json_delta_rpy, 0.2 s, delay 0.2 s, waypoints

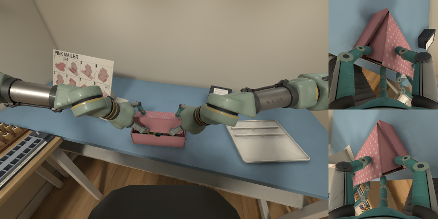R 474 -61 114, 51 33 -80, -81 -13 -57, 61, tips 0 -39 147, 33 19 146, -34 20 147. L 489 98 114, 44 -41 -80, 78 -26 57, 62, tips 0 39 147, 34 -19 147, -33 -20 146. Base. Head 0 41. Camera 109 0 518, 75 0 -66, 0 -100 0

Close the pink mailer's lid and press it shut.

{"right": {"position": {"x": -7.3, "y": -3.3, "z": -7.8}, "rotation": {"roll": -14.5, "pitch": -1.7, "yaw": -7.6}, "grip": 0.42, "thumb": {"thumb_x": 0.0, "thumb_y": 0.6, "thumb_z": -0.3}, "index": {"index_x": 0.0, "index_y": -0.2, "index_z": 0.2}, "middle": {"middle_x": 0.8, "middle_y": -0.9, "middle_z": -0.1}}, "left": {"position": {"x": -6.6, "y": 4.6, "z": -7.8}, "rotation": {"roll": 13.9, "pitch": -4.1, "yaw": 7.4}, "grip": 0.41, "thumb": {"thumb_x": 0.0, "thumb_y": -2.8, "thumb_z": -0.8}, "index": {"index_x": -0.8, "index_y": 0.1, "index_z": -0.1}, "middle": {"middle_x": 1.9, "middle_y": 1.5, "middle_z": 0.5}}, "base": {"forward": 0.0, "left": 0.2, "turn_left": 0.0}, "head": {"pan": -0.1, "tilt": 0.0}}
